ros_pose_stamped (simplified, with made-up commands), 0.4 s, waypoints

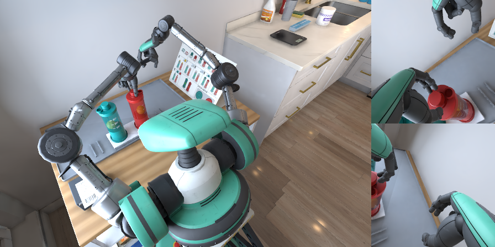R 662 -168 275, -1 -1 -100, 77 64 -1, 44, tips 15 17 124, 23 76 125, 6 76 125, -10 40 66, -21 39 59. L 566 -21 246, 0 -2 -100, -100 1 0, 36, tips 15 -22 124, 24 -73 125, 6 -73 125, -10 -43 57, -22 -41 51. Base. Camera -116 193 786, 53 -39 -75, -61 -79 -2
right_pose: {position: {x: 0.6617, y: -0.1679, z: 0.2750}, orientation: {x: -0.423, y: -0.906, z: 0.004, w: 0.001}}
right_gripper: {position: 0.0440}
right_thumb: {thumb_x: 0.0150, thumb_y: 0.0170, thumb_z: 0.1243}
right_index: {index_x: 0.0234, index_y: 0.0758, index_z: 0.1251}
right_middle: {middle_x: 0.0062, middle_y: 0.0762, middle_z: 0.1255}
right_ring: {ring_x: -0.0097, ring_y: 0.0403, ring_z: 0.0658}
right_little: {little_x: -0.0214, little_y: 0.0395, little_z: 0.0593}
left_pose: {position: {x: 0.5657, y: -0.0208, z: 0.2456}, orientation: {x: 0.704, y: -0.710, z: 0.004, w: 0.007}}
left_gripper: {position: 0.0365}
left_thumb: {thumb_x: 0.0146, thumb_y: -0.0216, thumb_z: 0.1241}
left_index: {index_x: 0.0240, index_y: -0.0728, index_z: 0.1252}
left_middle: {middle_x: 0.0059, middle_y: -0.0733, middle_z: 0.1250}
left_ring: {ring_x: -0.0103, ring_y: -0.0426, ring_z: 0.0568}
left_little: {little_x: -0.0225, little_y: -0.0414, little_z: 0.0510}
base: {forward: 0.0000, left: 0.0000, turn_left: 0.000}

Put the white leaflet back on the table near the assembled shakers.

right_pose: {position: {x: 0.6617, y: -0.1670, z: 0.2752}, orientation: {x: -0.423, y: -0.906, z: 0.004, w: 0.001}}
right_gripper: {position: 0.0438}
right_thumb: {thumb_x: 0.0151, thumb_y: 0.0163, thumb_z: 0.1241}
right_index: {index_x: 0.0234, index_y: 0.0751, index_z: 0.1251}
right_middle: {middle_x: 0.0062, middle_y: 0.0770, middle_z: 0.1253}
right_ring: {ring_x: -0.0098, ring_y: 0.0402, ring_z: 0.0659}
right_little: {little_x: -0.0213, little_y: 0.0395, little_z: 0.0589}
left_pose: {position: {x: 0.5658, y: -0.0207, z: 0.2484}, orientation: {x: 0.704, y: -0.710, z: 0.003, w: 0.007}}
left_gripper: {position: 0.0444}
left_thumb: {thumb_x: 0.0147, thumb_y: -0.0174, thumb_z: 0.1241}
left_index: {index_x: 0.0239, index_y: -0.0763, index_z: 0.1252}
left_middle: {middle_x: 0.0059, middle_y: -0.0765, middle_z: 0.1249}
left_ring: {ring_x: -0.0103, ring_y: -0.0411, ring_z: 0.0636}
left_little: {little_x: -0.0214, little_y: -0.0399, little_z: 0.0561}
base: {forward: -0.0001, left: -0.0001, turn_left: 0.000}
